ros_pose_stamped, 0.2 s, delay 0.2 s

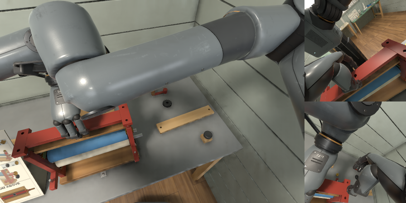R 407 120 389, 0 -1 -100, 100 2 0, 54, tips 17 12 123, 27 82 125, 6 82 124, -16 82 121. L 349 233 291, 0 0 -100, 95 31 0, 34, tips 17 -21 124, 26 -71 125, 6 -71 124, -15 -71 121. Base. Head 0 50. Camera 127 0 678, 64 0 -77, 0 -100 0
right_pose: {position: {x: 0.4073, y: 0.1199, z: 0.3893}, orientation: {x: 0.699, y: 0.715, z: -0.004, w: 0.006}}
right_gripper: {position: 0.0538}
right_thumb: {thumb_x: 0.0166, thumb_y: 0.0116, thumb_z: 0.1233}
right_index: {index_x: 0.0267, index_y: 0.0818, index_z: 0.1246}
right_middle: {middle_x: 0.0056, middle_y: 0.0819, middle_z: 0.1240}
right_ring: {ring_x: -0.0157, ring_y: 0.0819, ring_z: 0.1209}
left_pose: {position: {x: 0.3490, y: 0.2332, z: 0.2907}, orientation: {x: 0.589, y: 0.808, z: 0.001, w: 0.001}}
left_gripper: {position: 0.0335}
left_thumb: {thumb_x: 0.0167, thumb_y: -0.0211, thumb_z: 0.1236}
left_index: {index_x: 0.0257, index_y: -0.0709, index_z: 0.1247}
left_middle: {middle_x: 0.0056, middle_y: -0.0712, middle_z: 0.1244}
left_ring: {ring_x: -0.0147, ring_y: -0.0711, ring_z: 0.1211}
base: {forward: 0.0000, left: 0.0000, turn_left: 0.000}
head: {pan: -0.002, tilt: 0.881}

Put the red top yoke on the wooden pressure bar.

right_pose: {position: {x: 0.4072, y: 0.1198, z: 0.3893}, orientation: {x: 0.699, y: 0.715, z: -0.004, w: 0.006}}
right_thumb: {thumb_x: 0.0165, thumb_y: 0.0117, thumb_z: 0.1233}
right_index: {index_x: 0.0268, index_y: 0.0820, index_z: 0.1246}
right_middle: {middle_x: 0.0056, middle_y: 0.0820, middle_z: 0.1239}
right_ring: {ring_x: -0.0158, ring_y: 0.0816, ring_z: 0.1208}
left_pose: {position: {x: 0.3486, y: 0.2327, z: 0.2904}, orientation: {x: 0.589, y: 0.808, z: 0.001, w: 0.001}}
left_gripper: {position: 0.0186}
left_thumb: {thumb_x: 0.0212, thumb_y: -0.0610, thumb_z: 0.1076}
left_index: {index_x: 0.0237, index_y: -0.0471, index_z: 0.1167}
left_middle: {middle_x: 0.0056, middle_y: -0.0588, middle_z: 0.1203}
left_ring: {ring_x: -0.0146, ring_y: -0.0651, ring_z: 0.1198}
base: {forward: -0.0001, left: 0.0000, turn_left: 0.000}
